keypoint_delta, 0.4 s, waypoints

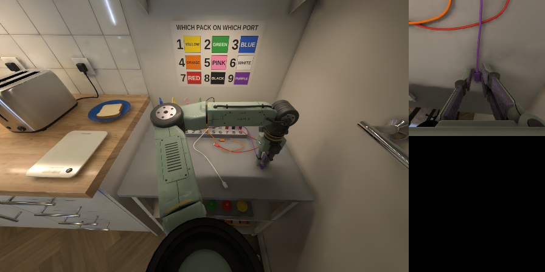R 252 501 349, 0 100 -5, 99 0 12, 20. Base. Head 1 45. Camera 528, 0 70 71, 100 0 0

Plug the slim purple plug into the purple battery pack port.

R500510500500500500500500500 B500500500 E499500
